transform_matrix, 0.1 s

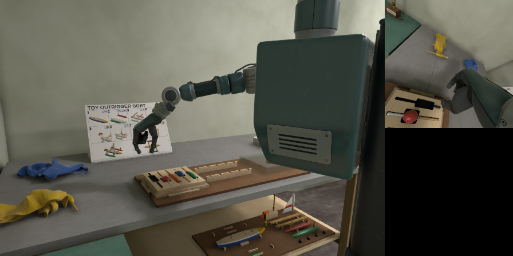R 638 -79 147, -1 -1 -100, 61 79 -1, 17, tips 15 24 125, 15 69 125, 6 43 74, -10 40 66, -21 39 59. Base. Camera -105 546 422, 62 -76 -20, -77 -64 1
matrix: -0.793 0.609 -0.007 0.638 0.609 0.793 -0.009 -0.079 0.000 -0.011 -1.000 0.147; gripper: 0.017; thumb: 0.015 0.024 0.125; index: 0.015 0.069 0.125; middle: 0.006 0.043 0.074; ring: -0.010 0.040 0.066; little: -0.021 0.039 0.059
base: 0.000 0.000 0.000

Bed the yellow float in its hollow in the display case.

matrix: -0.793 0.609 -0.007 0.639 0.609 0.793 -0.009 -0.079 0.000 -0.012 -1.000 0.146; middle: 0.006 0.044 0.073
base: 0.006 -0.005 0.120
